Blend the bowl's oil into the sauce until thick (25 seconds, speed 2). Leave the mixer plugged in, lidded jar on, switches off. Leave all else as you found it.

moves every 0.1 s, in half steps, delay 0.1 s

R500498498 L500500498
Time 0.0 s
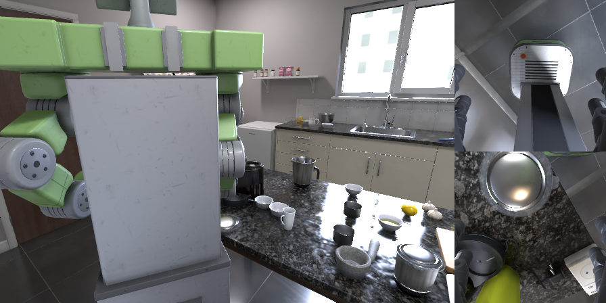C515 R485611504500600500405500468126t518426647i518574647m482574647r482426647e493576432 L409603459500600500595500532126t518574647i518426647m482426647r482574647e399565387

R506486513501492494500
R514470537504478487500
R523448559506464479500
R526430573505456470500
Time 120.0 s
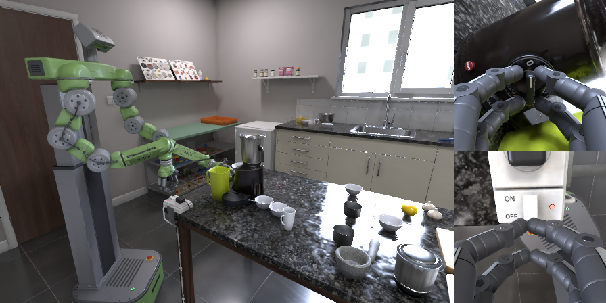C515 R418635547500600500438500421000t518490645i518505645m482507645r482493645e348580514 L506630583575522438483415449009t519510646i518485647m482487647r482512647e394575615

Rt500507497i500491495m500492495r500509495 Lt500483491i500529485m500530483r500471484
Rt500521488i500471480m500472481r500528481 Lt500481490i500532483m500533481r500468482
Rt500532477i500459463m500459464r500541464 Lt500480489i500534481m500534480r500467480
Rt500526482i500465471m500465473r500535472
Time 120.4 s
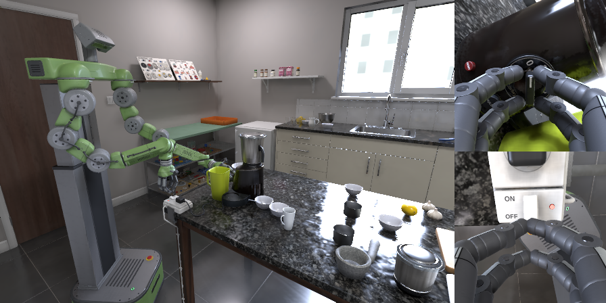C515 R418635547500600500438500421000t518493643i518503643m482505642r482495643e348580514 L506630583575522438483415449008t519510646i518485647m482487647r482512647e394575615

Rt500519488i500473480m500473482r500527481
Rt500512493i500481488m500482489r500519489
Rt500505497i500490494m500491495r500510495
Rt500499500i500499500m500500501r500500501
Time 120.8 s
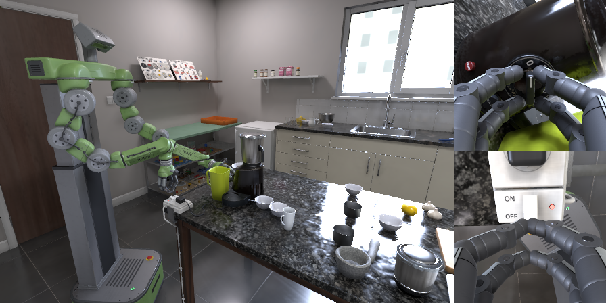C515 R418635547500600500438500421000t518492643i518503643m482505642r482495643e348580514 L506630583575522438483416449008t519510646i518485647m482487647r482512647e394575614

Rt500496501i500504502m500505502r500495502
Rt500496501i500504502
Rm500503501
Rt500515493i500480488m500480488r500520488
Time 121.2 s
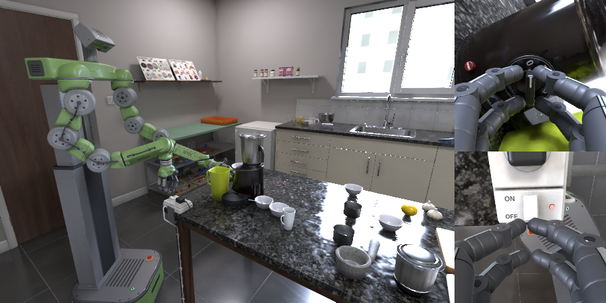C515 R418635547500600500438500421002t518488644i518506645m482510644r482490644e348580514 L506630583575522438483416449008t519510646i518485647m482487647r482512647e394575615

Rt500529482i500463470m500462471r500538471
Rt500532477i500460462m500459463r500541463
Rt500527481i500464468m500464470r500536470
Rt500521486i500470477m500471479r500530478
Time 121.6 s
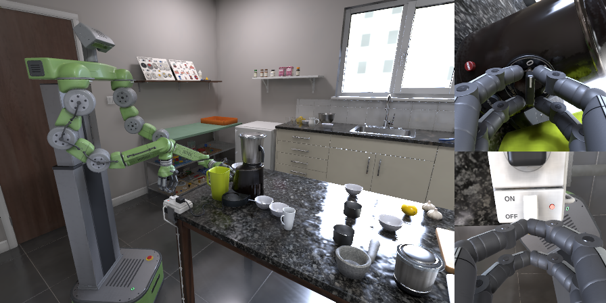C515 R418635547500600500438500421000t518493642i518502642m482504641r482495641e348580514 L506630583575522438483416449008t519510646i518485647m482487647r482512647e394575615

Rt500514491i500478485m500479486r500522486
Rt500508495i500486491m500487492r500514492 L498498500503502496500
Rt500501499i500495498m500496498r500505498 L500498500517508485500
Rt500495502i500505503m500504503r500495503 L500498500535512473500
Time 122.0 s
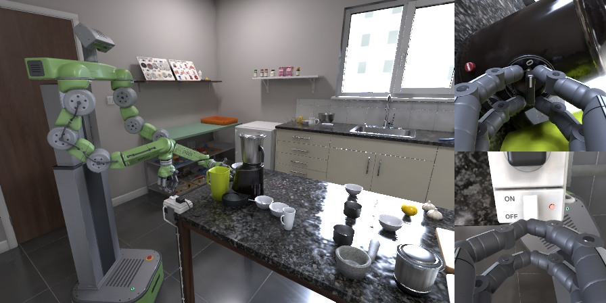C515 R418635547500600500438500421000t518492642i518503642m482505641r482495642e348580514 L506630583575522438480418447008t520509646i518485647m482488647r482512647e394575615

Rt500495502i500506503m500505503r500495503 L500496498553518460500
L500496498566524448500
Rt500507497i500491495m500490495r500510495 L500496498572528443500
Rt500523488i500470479m500469480r500530480 L500494498572528443500
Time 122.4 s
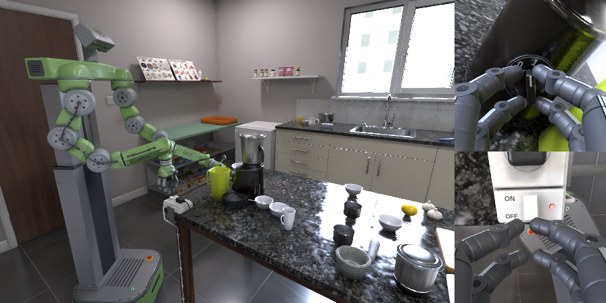C515 R418635547500600500438500421004t518487644i518508645m482510644r482491644e348580514 L506631583573525437450457425008t520509645i518485647m482489647r482511647e393578615

Rt500534478i500457462m500457464r500543464 L498494498570526445500
Rt500527482i500464469m500463470r500537470 L498494498566524448500
Rt501520487i500470478m500470479r500530478 L499494496556520457500
Rt501514491i500478486m500478486r500522486 L499496496542516469500
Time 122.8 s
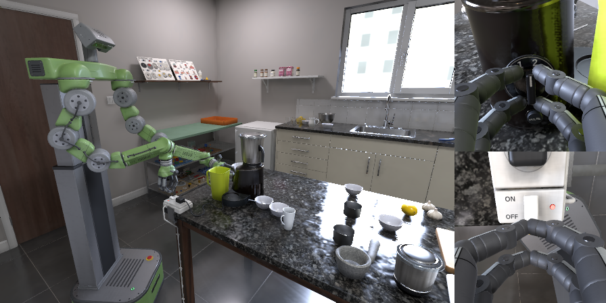C515 R418635547500600500438500421000t518494642i518503642m482504641r482495642e348580514 L507630584573528437431525432008t520509645i518485647m482489647r482511647e391581614

Rt500507496i500486493m500487493r500514493 L499496496523510484500
Rt500501499i500496498m500496498r500505498
Rt500494502i500506503m500506503r500495503 L497496495
hold
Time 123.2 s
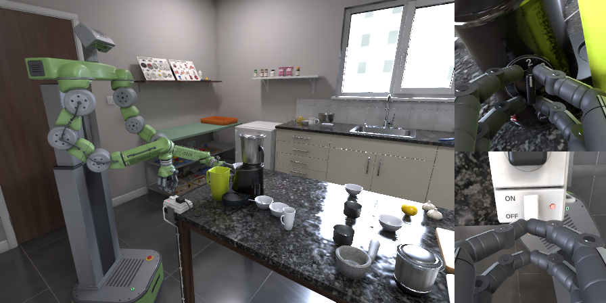C515 R418635547500600500438500421000t518491643i518504643m482507643r482494643e348580514 L507630584572529437431538438008t520509645i518485647m482489647r482511647e390582614

hold
Rt500514493i500480489m500480489r500520489
Rt500529482i500462470m500462471r500538471
Rt500532478i500459462m500459463r500541463
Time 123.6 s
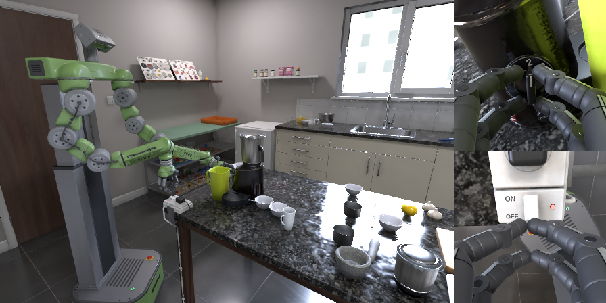C515 R418635547500600500438500421000t518492642i518502642m482505642r482495642e348580514 L507630584572529438431538438008t520509645i518485647m482489647r482511647e390582614

Rt500526481i500465468m500463469r500536468
Rt500520487i500471478m500471479r500529478
Rt500513491i500478485m500478486r500522485
Rt500507496i500487492m500487493r500513492
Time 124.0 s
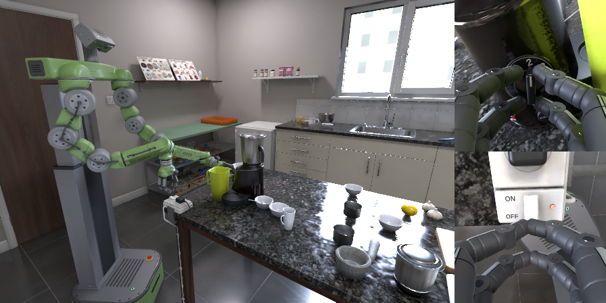C515 R418635547500600500438500421000t518493641i518503642m482505641r482495642e348580514 L507630584572529438431538438008t520509645i518485647m482489647r482511647e390582614

Rt500501499i500496498m500495498r500505498
Rt500495502i500505503m500505503r500496502
Rt500495503i500506504m500505503r500495503
Rt500496502i500505503r500496502
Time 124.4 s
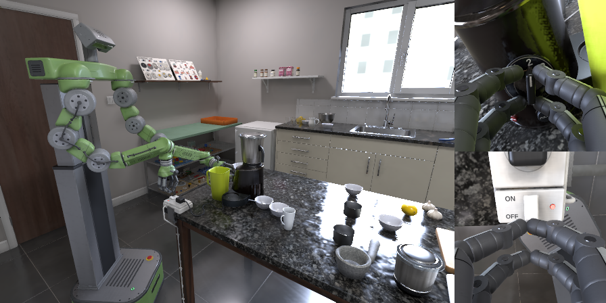C515 R418635547500600500438500421000t518489643i518505644m482507643r482493643e348580514 L507630584572529438431538438008t520509645i518485647m482489647r482511647e390582614

Rt500510496i500487493m500486493r500514493
Rt500525486i500466475m500467477r500534477
Rt500534477i500457460m500458463r500542463
Rt500525484i500466472m500466473r500534473
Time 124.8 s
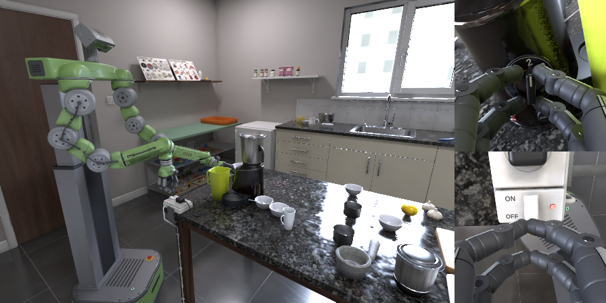C515 R418635547500600500438500421000t518493642i518503642m482505641r482496642e348580514 L507630584572529438431537438008t520509645i518485647m482489647r482511647e390582614

Rt500518489i500473481m500474482r500526482
Rt500511493i500481488m500482489r500518489
Rt500505497i500490495m500490495r500509495
Rt500498500i500499500m500499500r500500501
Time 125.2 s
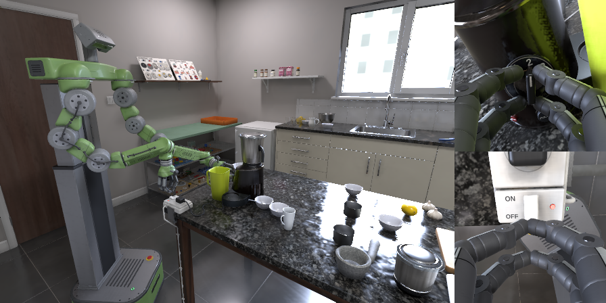C515 R418635547500600500438500421000t518493642i518503643m482505642r482495642e348580514 L507630584572529438431537438008t520509645i518485647m482489647r482511647e390582614

Rt500494502i500506503m500505503r500495503
hold
Rt500498501i500502501m500501501r500499500
Rt500516492i500478487m500478487r500522487
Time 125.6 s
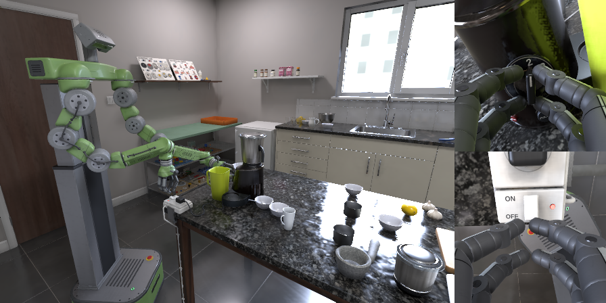C515 R418635547500600500438500421004t518487644i518507645m482509644r482491645e348580514 L507630584572529438431537438008t520509645i518485647m482489647r482511647e390582614

Rt500530481i500461468m500461469r500539469
Rt500531478i500460463m500460464r500540464
Rt500524484i500467472m500466473r500534473
Rt500518489i500474481m500474481r500526482
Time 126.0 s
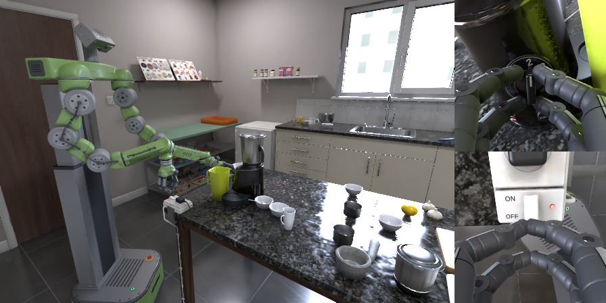C515 R418635547500600500438500421000t518493641i518502642m482505641r482496641e348580514 L507630584572529438431537438008t520509645i518485647m482489647r482511647e390582614

Rt500511493i500482488m500481488r500518489
Rt500505497i500490495m500490495r500510495
Rt500498501i500499500m500499500r500501500
Rt500494502i500506503m500505503r500495503
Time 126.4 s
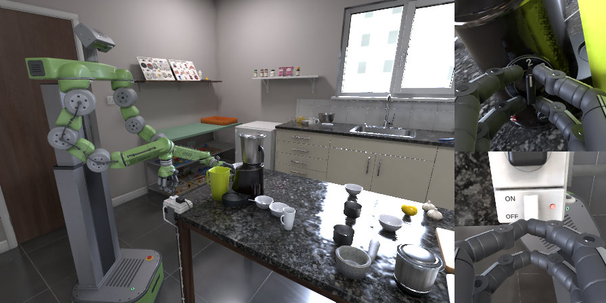C515 R418635547500600500438500421000t518492642i518503642m482505642r482495642e348580514 L507630584572529438431537438008t520509645i518485647m482489647r482511647e390582614

Rt500495502
Rt500501500i500500501m500499500r500501500
Rt500518492i500477486m500476486r500523486
Rt500531481i500460467m500460468r500540468
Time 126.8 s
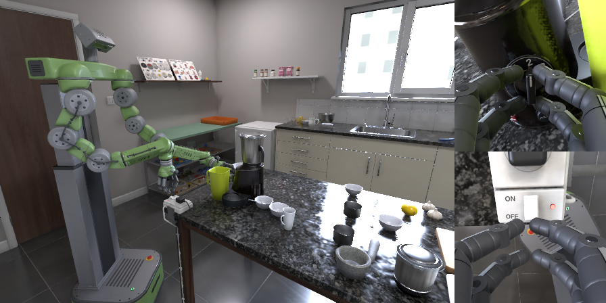C515 R418635547500600500438500421001t518489643i518506645m482508644r482492643e348580514 L507630584572529438431537438008t520509645i518485647m482489647r482511647e390582614

Rt500529480i500462465m500461466r500539466
Rt500521485i500469474m500469475r500531476
Rt500515491i500476483m500476484r500523485
Rt500508495i500484490m500485491r500515491
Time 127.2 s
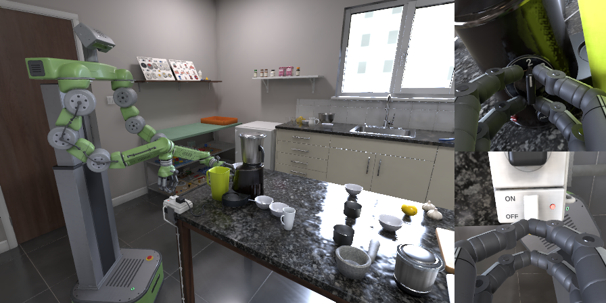C515 R418635547500600500438500421000t518494641i518503643m482505642r482495641e348580514 L507630584572529438431537438008t520509645i518485647m482489647r482511647e390582614

Rt500501499i500493497m500494497r500506497
Rt500495502i500502502m500503502r500498502
Rt500494503i500505503m500505503r500495503
Rt500496502
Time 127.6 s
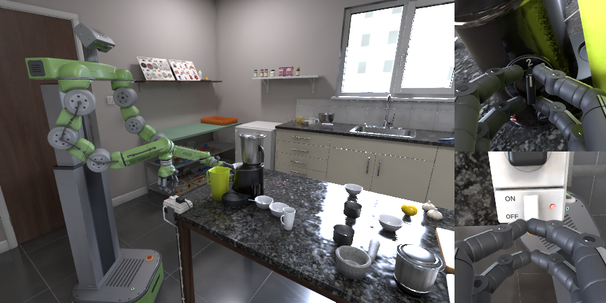C515 R418635547500600500438500421000t518490642i518504644m482507643r482493643e348580514 L507630584572529438431537438008t520509645i518485647m482489647r482511647e390582614

Rt500509496i500488493m500486493r500513493
Rt500525486i500467476m500467477r500533477
Rt500533477i500458461m500458462r500542463
Rt500526483i500465471m500465471r500535472
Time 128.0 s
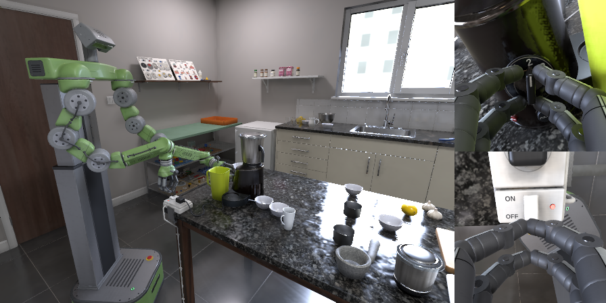C515 R418635547500600500438500421000t518493642i518502642m482505642r482495642e348580514 L507630584572529438431537438008t520509645i518485647m482489647r482511647e390582614

Rt500519488i500472479m500472480r500527480
Rt500513493i500479487m500480488r500519488
Rt500506497i500488494m500489494r500511494
Rt500499500i500497499m500498499r500502499
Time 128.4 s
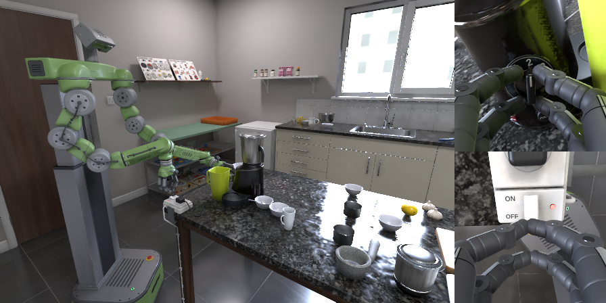C515 R418635547500600500438500421000t518493642i518503643m482505642r482495642e348580514 L507630584572529438431537438008t520509645i518485647m482489647r482511647e390582614

Rt500494502i500506503m500505503r500495503
hold
Rt500498501i500502501m500501501r500498501
Rt500516492i500478486m500478487r500522487
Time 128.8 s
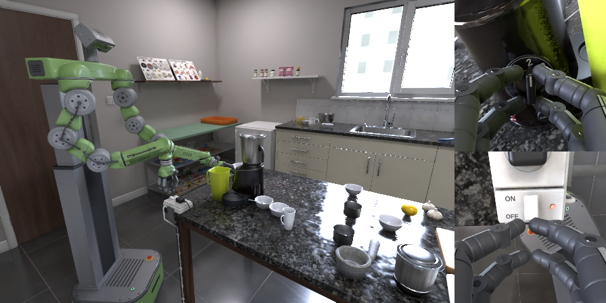C515 R418635547500600500438500421004t518488644i518507645m482509644r482491644e348580514 L507630584572529438431537438008t520509645i518485647m482489647r482511647e390582614

Rt500530481i500461468m500461469r500539470
Rt500530479i500461464m500460465r500540465
Rt500523485i500469475m500468475r500532475
Rt500516490i500476483m500475483r500524483
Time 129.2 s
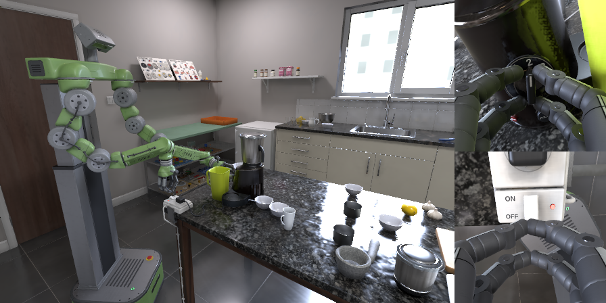C515 R418635547500600500438500421000t518493641i518502642m482505642r482496641e348580514 L507630584572529438431537438008t520509645i518485647m482489647r482511647e390582614

Rt500509494i500484490m500483490r500516490
Rt500503498i500493496m500492496r500507496
Rt500497501i500502502m500501501r500498501
Rt500495503i500506504m500505503r500495503
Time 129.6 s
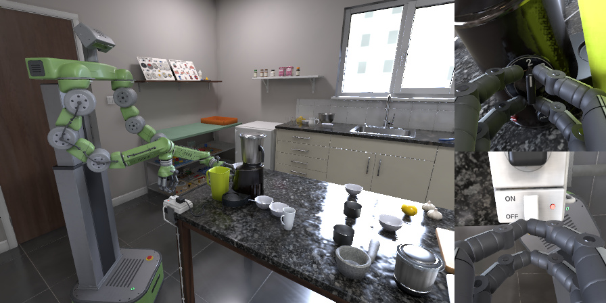C515 R418635547500600500438500421000t518492642i518503642m482506642r482494642e348580514 L507630584572529438431537438008t520509645i518485647m482489647r482511647e390582614

Rt500496502
Rt500508497i500490495m500491495r500510495
Rt500524487i500469477m500470479r500530479
Rt500533477i500457460m500458462r500542463
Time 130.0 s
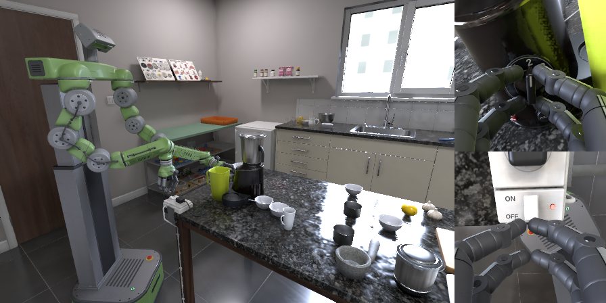C515 R418635547500600500438500421000t518491642i518503644m482506643r482494642e348580514 L507630584572529438431537438008t520509645i518485647m482489647r482511647e390582614

Rt500526482i500464469m500464471r500536471
Rt500520488i500471478m500472480r500528481
Rt500513492i500478485m500479487r500520488
Rt500506497i500487493m500488494r500511495
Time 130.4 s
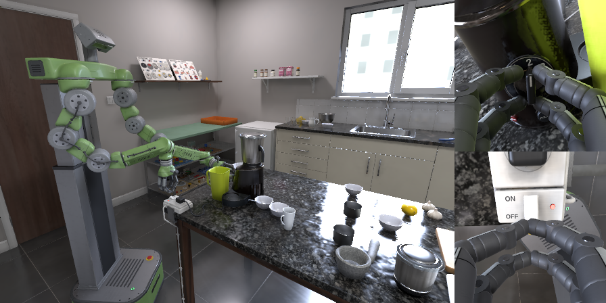C515 R418635547500600500438500421000t518494641i518503643m482505641r482496641e348580514 L507630584572529438431537438008t520509645i518485647m482489647r482511647e390582614

Rt500499500i500496499m500497500r500503500
Rt500494502i500505503m500505503r500494503
hold
Rr500496502
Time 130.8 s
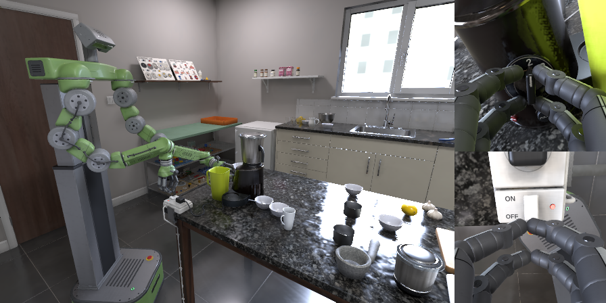C515 R418635547500600500438500421000t518489643i518505644m482508644r482492643e348580514 L507630584572529438431537438008t520509645i518485647m482489647r482511647e390582614

Rt500509496i500488493m500488494r500512494
Rt500524488i500468477m500468479r500532479
Rt500533477i500457460m500457462r500544462
Rt500527482i500464469m500463470r500537470
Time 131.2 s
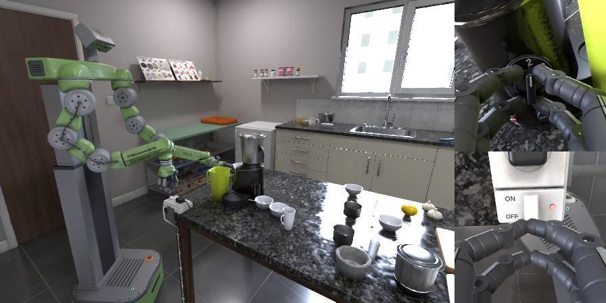C515 R418635547500600500438500421000t518493642i518503643m482505642r482495642e348580514 L507630584572529438431537438008t520509645i518485647m482489647r482511647e390582614

Rt500519488i500471478m500471479r500529479
Rt500513493i500478486m500478487r500521487
Rt500506496i500487492m500487493r500513493
Rt500499500i500496499m500496499r500503499
